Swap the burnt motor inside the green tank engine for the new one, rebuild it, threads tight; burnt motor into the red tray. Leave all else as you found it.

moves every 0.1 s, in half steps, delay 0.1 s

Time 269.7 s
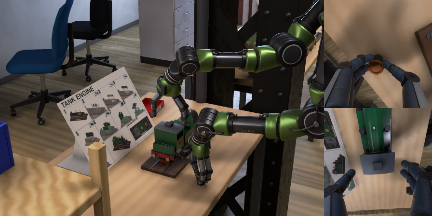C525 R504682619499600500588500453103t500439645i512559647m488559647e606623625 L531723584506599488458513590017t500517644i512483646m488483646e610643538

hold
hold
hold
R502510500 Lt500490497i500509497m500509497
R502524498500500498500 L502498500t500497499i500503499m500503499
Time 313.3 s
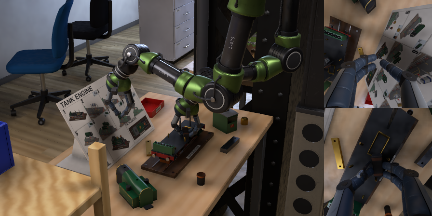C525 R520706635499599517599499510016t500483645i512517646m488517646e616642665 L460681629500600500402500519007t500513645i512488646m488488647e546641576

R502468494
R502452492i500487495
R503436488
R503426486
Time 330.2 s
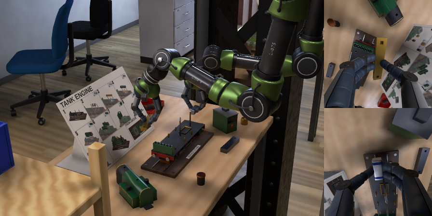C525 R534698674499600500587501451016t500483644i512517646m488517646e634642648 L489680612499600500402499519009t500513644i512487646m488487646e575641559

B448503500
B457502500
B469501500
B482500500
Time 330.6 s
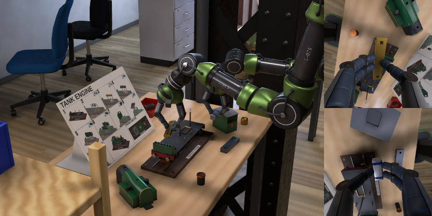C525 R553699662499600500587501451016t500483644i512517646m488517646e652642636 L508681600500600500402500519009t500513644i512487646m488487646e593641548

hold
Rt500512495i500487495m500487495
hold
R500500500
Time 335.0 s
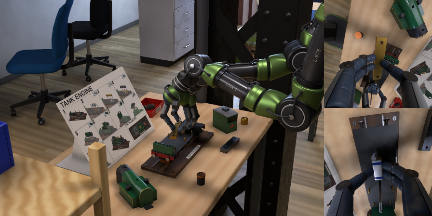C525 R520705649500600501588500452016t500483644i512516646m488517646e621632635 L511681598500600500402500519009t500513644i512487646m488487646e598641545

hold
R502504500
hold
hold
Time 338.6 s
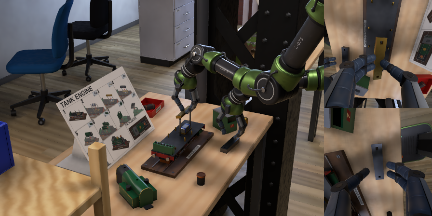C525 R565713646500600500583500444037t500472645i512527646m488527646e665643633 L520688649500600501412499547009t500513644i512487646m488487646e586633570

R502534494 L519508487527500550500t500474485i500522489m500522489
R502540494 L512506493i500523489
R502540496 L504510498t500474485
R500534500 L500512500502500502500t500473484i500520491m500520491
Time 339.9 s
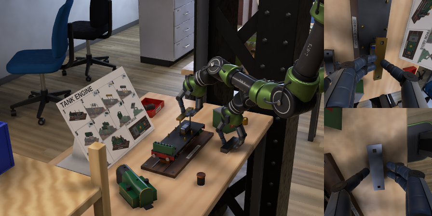C525 R565724646501600499583499443037t500472645i512527646m488527646e662643633 L522691648475596515415471545008t500514644i512489645m488489645e596639559

L500554498
L500544498
L500532498
L500518498
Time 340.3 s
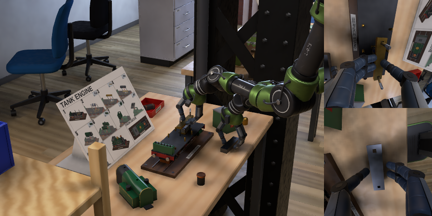C525 R565724646501600499582499443037t500472645i512527646m488527646e662643633 L522700648475596515415471545008t500514644i512489645m488489645e596638560

L500512498
hold
hold
hold
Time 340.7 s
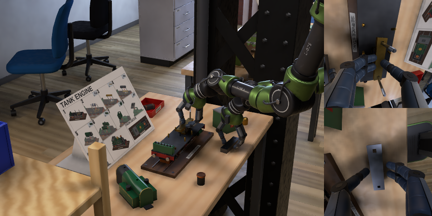C525 R565724646501600499582499443037t500472645i512527646m488527646e662643633 L522702648475596515415471545008t500514644i512489645m488489645e595638560

hold
Lt500479489i500516493m500515493
L500500498t500492497i500506498m500505498
Lt500501500i500499500m500499500
L500496498t500502500i500498500m500498500
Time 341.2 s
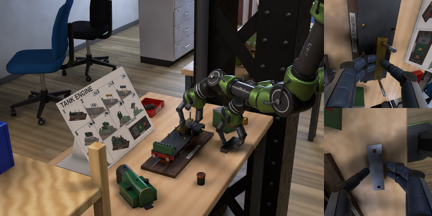C525 R565724646501600499583499443037t500472645i512527646m488527646e662643633 L522703648475596515415471545008t500514644i512489645m488489645e595638560

L500476498t500504500i500497500m500497500
L498452496t500505500i500496500m500496500
L491428479498492498500t500513501i500486501m500487501
L478422455498484496500t500520501i500479501m500479501
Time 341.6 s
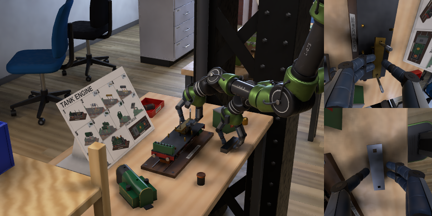C525 R565724646501600499583499444037t500472645i512527646m488527646e662643633 L521699648475596515415471545015t500517644i512485645m488485645e596638560

L460442422496472492500t500526501i500473501m500473501
L445470397497462490500t500528500i500471500m500471500
L436494382495456488500t500524500i500475500m500475500
L432504378495454488500
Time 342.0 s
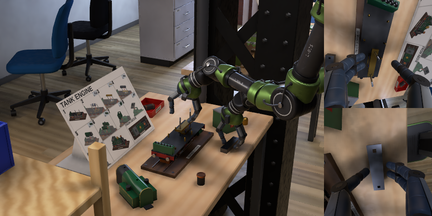C525 R565724646501600499583499444037t500472645i512527646m488527646e662643633 L515689637477597510409475533068t500544646i512458647m488458647e596639556

L432510378497454488500m500492500
L432512378497454490500
L434514378499454490500
L434514378499454488500
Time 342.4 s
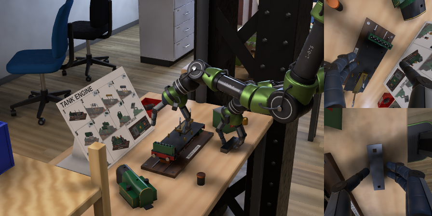C525 R565724646501600499583499443037t500472645i512527646m488527646e662643633 L503690616483599503402483506099t500559646i512443647m488443647e593639553

L432516378501454488500
L432518378501454488500
L432522378501456488500
L434524380501456488500
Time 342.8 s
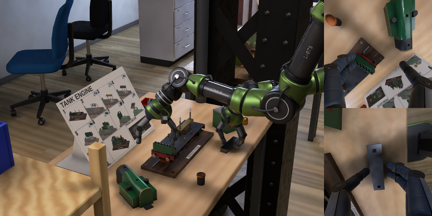C525 R565724646501600499582499443037t500472645i512527646m488527646e662643633 L491694594490600499403490479099t500559646i512443647m488442647e586638551

L438532387503458490500
L443536397502462492500
L458540422502470494500
L475538449500480496500
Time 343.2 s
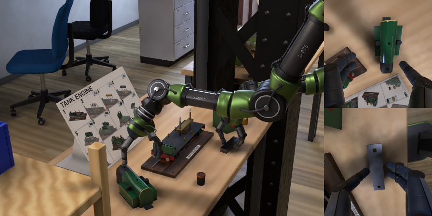C525 R565724646501600499582499443037t500472645i512527646m488527646e662643633 L480699575498600500411498455099t500559646i512443647m488442647e577635550

L489530473
L497520490
L502512498
hold
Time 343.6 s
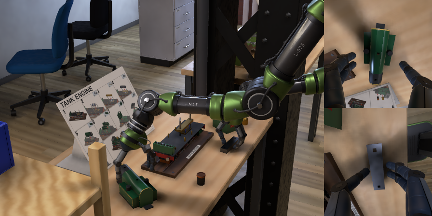C525 R565724645501600499582499443037t500472645i512527646m488527646e662643633 L476705568500600500415500447099t500559646i512443647m488442647e572633549

hold
hold
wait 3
L502498502
hold
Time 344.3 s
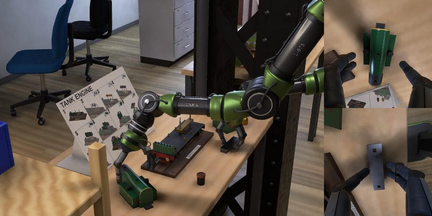C525 R565724645501600499583499443037t500472645i512527646m488527646e662643633 L476706568500600500415499447099t500559646i512443647m488442647e572633549

hold
hold
R502500500t500504500i500496500m500497500 L502506502502500500500
R502502500t500512500i500488500m500489500 L502516502
L502530502
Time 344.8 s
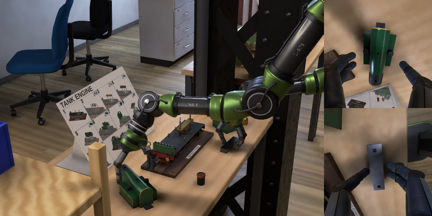C525 R565724646501600499583499444036t500473645i512526646m488527646e662643633 L476706568500600500415500447099t500559646i512443647m488442647e571633549

R500502500t500502500i500500499m500499500 L502540502500502500500
R502502500t500504497i500499498m500500498 L502542500
R502504500t500512494i500492496m500493497 L502538500
Rt500519491i500486495m500487495 L502530500
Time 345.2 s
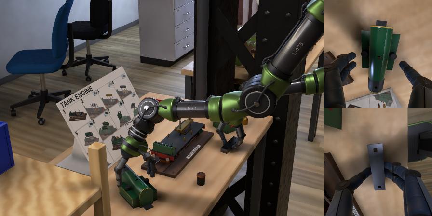C525 R565724646501600499582499443026t500478646i512521646m488521646e662643633 L476713569500600500415500448099t500559646i512443647m488442647e569632550

Rt500517493 L502522500
R500484498t500517493i500485495m500486495 L502514500
R494462500 L502510500
R472434503500498502500
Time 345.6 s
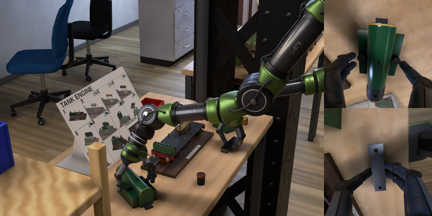C525 R565724646501600499582499443022t500481644i512520645m488520645e662643633 L476718569500600500415500448099t500559646i512443647m488442647e568631551

R448412503500496502500
R426400506500494500500
R414398505500494500500
R405402507500494500500
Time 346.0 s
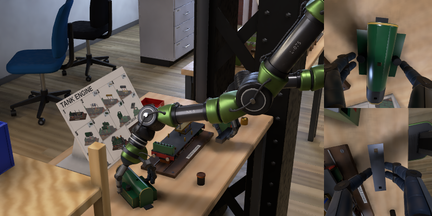C525 R559714646500600499583500445022t500481644i512520645m488520645e657642633 L476719569500600500415500448099t500559646i512443647m488442647e567631551

R403406507500494500500
R401408509500492500500
R403412509500492500500
R403420509500492502500
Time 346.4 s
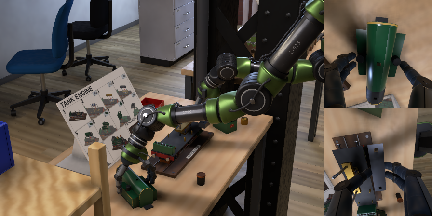C525 R540696647501600499586499448022t500481644i512520645m488520645e642640634 L476719569500600500415500448099t500559646i512443647m488442647e567631551

R407434507500494502500
R426462504
R448490503500496500500
R476508503
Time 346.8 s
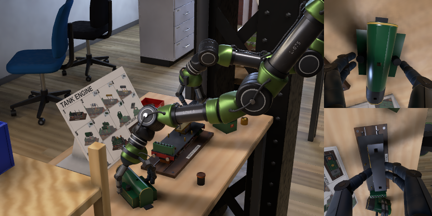C525 R523684649500600499588499452022t500481644i512520645m488520645e625635635 L476719569500600500415500448099t500559646i512443647m488442647e567631551

R492510502
R502506500
R504502500
R504502500
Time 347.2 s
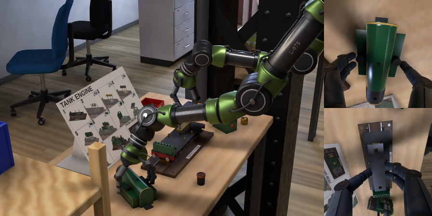C525 R520686649501600499588499453022t500481644i512520645m488520645e622633635 L476719569500600500415500448099t500559646i512443647m488442647e568631551

hold
hold
hold
hold
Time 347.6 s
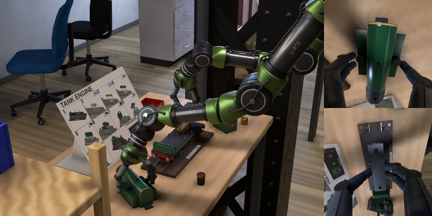C525 R520687649501600499588499453022t500481644i512520645m488520645e622633635 L476719569500600500415500448099t500559646i512443647m488442647e567631551

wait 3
L506496500
hold
R504494500
hold
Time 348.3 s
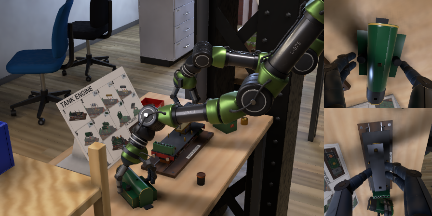C525 R520687649501600499588499453022t500481644i512520645m488520645e622633635 L476719569500600500415500448099t500559646i512443647m488442647e568631551

hold
hold
R504500500502502498500
R502502498504502498500
R502506498504502498500t500516494i500484495m500485495
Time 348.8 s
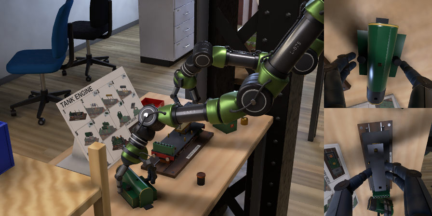C525 R520687649501600500588499453022t500481644i512520645m488520645e622633635 L476719569500600500415500448099t500559646i512443647m488442647e568631551

R502506498
R504508500
R504508500
hold
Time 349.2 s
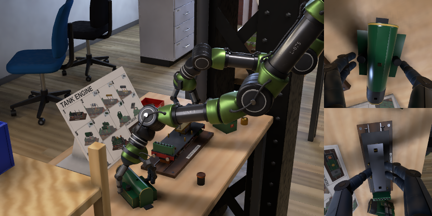C525 R520689649502600501588499452022t500480644i512520646m488520645e622633635 L476719569500600500415500448099t500559646i512443647m488442647e568631551

hold
hold
hold
R502514500
R502530500
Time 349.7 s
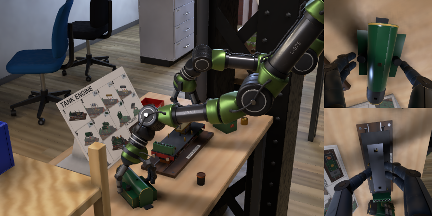C525 R520690649502600501588499452022t500480644i512520646m488520645e622633635 L476719569500600500415500448099t500559646i512443647m488442647e568631551

R504540500
R504538500 L502498500
R504530500
R504522500
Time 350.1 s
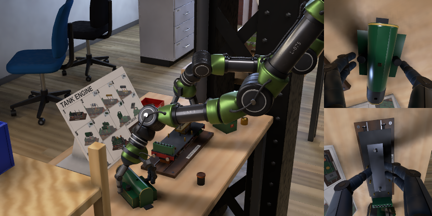C525 R520696649502600501588499452022t500480644i512519646m488520645e621633635 L476719569500600500415500448099t500559646i512443647m488442647e568631551

R502514500
R502508500
hold
hold
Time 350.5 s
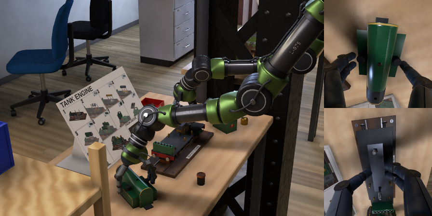C525 R520700649502600501588499452022t500480644i512519646m488520645e621633635 L476719569500600500415500448099t500559646i512443647m488442647e568631551

hold
hold
R504498500t500509498i500492498m500493498 Lt500492500i500508500m500508500
Rt500499500i500499500m500499500 L502500500t500489500i500512500m500512500
R504496500t500499500i500501500m500501500 Lt500489500i500512500m500512500
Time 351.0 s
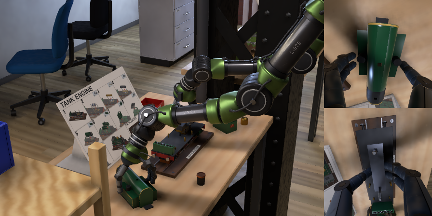C525 R520700649502600501588499452022t500480644i512520646m488520645e621632635 L476719569500600500415500448097t500557646i512444647m488444647e568631551

R502492500t500498500i500503500m500503500 Lt500499500i500499500m500499500
R502476500t500497500i500504500m500504500 L504500500t500493500i500504500m500504500
R506454502500502500500t500492500i500509500m500508500 L504502500t500484500i500511500m500511500
R523434515500506500500t500483500i500517500m500517500 Lt500477499i500517500m500517500
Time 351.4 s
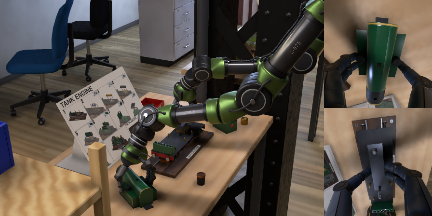C525 R520699649502600501588499452028t500477645i512522646m488523646e621633635 L476719569500600500415500448086t500552646i512449647m488449647e567631551

R544428534500512500500t500477501i500523501m500523501 L504502500
R571452558498520500500t500473501i500527501m500528501 Lt500475497i500520499m500520499
R592484575498528500500t500477500i500523500m500523500
R604512586498532500500i500515499 L506486500
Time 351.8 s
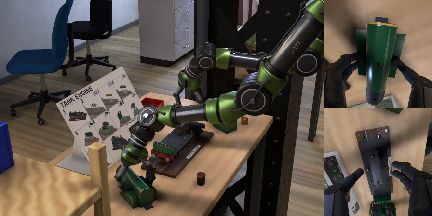C525 R526688654501600501585500447074t500454646i512545648m488545647e627635636 L476719568500600500415500448082t500550645i512451647m488451647e567631551

R607524588500532500500 L506462502t500476498
R605528588500532502500 L507426510500504500500
R608530586502530502500 L511394521500508500500
R604528582502530500500 L524382537500516500500
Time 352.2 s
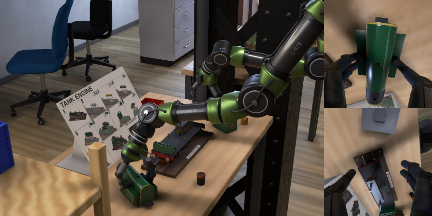C525 R544691669501600500573499431102t500439645i512559647m488559646e641640638 L476714569500600500415500448082t500550645i512451647m488451647e570632550

R598528577502528500500 L533384554500522500500
R577522562500524500500 L544398572500530500500
R558518547500516500500 L550412585500534500500
R533514526500510500500 L553428597500538500500
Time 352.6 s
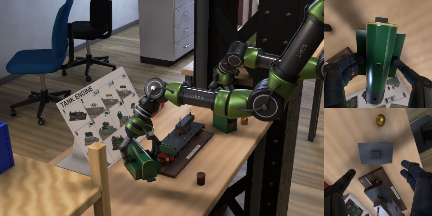C525 R560696682500600500560500420103t500439645i512560647m488559646e652642637 L481695577500600500409500459082t500550645i512451647m488451647e577635550

R515512511502504500500 L557440603500542500500
R506510502 L560452607500544500500
R502506498 L562460609502546498500
R502502498 L564466610502546498500
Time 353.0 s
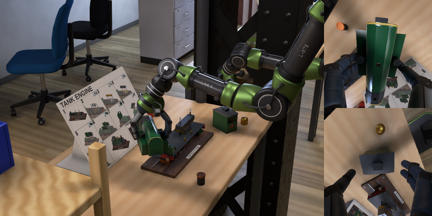C525 R564699686500600500557500418103t500439645i512560647m488559646e654642637 L491684595499600500402499482082t500550645i512451647m488451647e582637553

L564470612502546500500
L564474612500544500500
L562476611500546500500
L562478611502546500500
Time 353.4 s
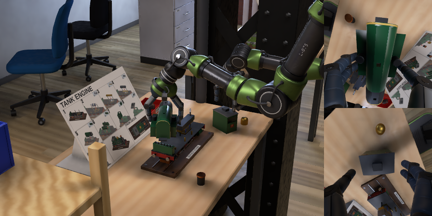C525 R564699686500600501557501418103t500439645i512560647m488559646e654642637 L502679614500600500400500510082t500550645i512451647m488451647e585636557

L562484611502546500500
L562502605502542500500
L555524595500538500500
L537558564502526500500
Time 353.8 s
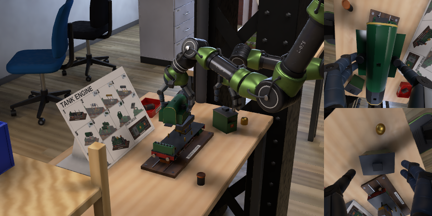C525 R564699686500600501557501418103t500439645i512560647m488559646e654642637 L512677634500600500407500537082t500550645i512451647m488451647e586635564

L518582531
L506584504
L502566496
L500542496
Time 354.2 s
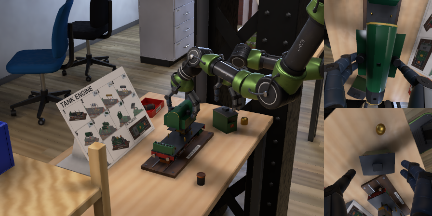C525 R564699686500600500557501418103t500439645i512560647m488559646e654642637 L517689643500600500412500547082t500550645i512451647m488451647e587634566

L502524496500500500500
L502510498
L502504498
L502502498
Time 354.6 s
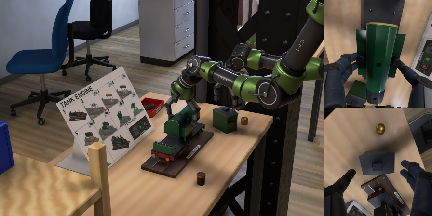C525 R564699686500600500557501418103t500439645i512560647m488559646e654642637 L517696642500600500412500547082t500550645i512451647m488451647e587634566

hold
hold
hold
hold
hold
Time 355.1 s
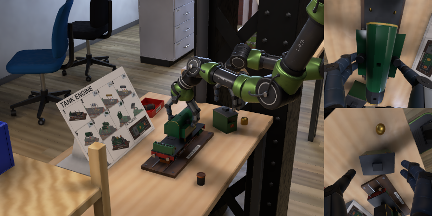C525 R564699686500600500557501418103t500439645i512560647m488559646e654642637 L517696642500600500412500547082t500550645i512451647m488451647e587634566

hold
R500498496
hold
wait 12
R502512500 L500504500500500498500t500479499i500517499m500517499
